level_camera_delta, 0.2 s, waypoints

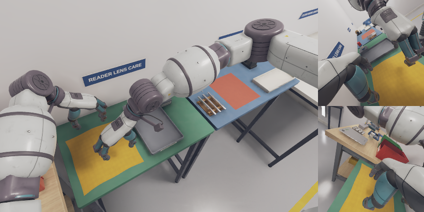R -98 628 313, 1 100 1, -89 1 -45, 76, tips 21 10 153, 34 106 155, 9 106 155. L -228 615 424, 0 100 0, -83 0 -56, 76, tips 21 -10 153, 34 -106 155, 9 -106 155. Base. Camera 1586, 6 76 65, 100 -8 0

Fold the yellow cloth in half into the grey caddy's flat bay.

R496505495500500500501t500499500i500500500m501500500 L501509499500500500501t500500500i500500500m500500500 B500500500
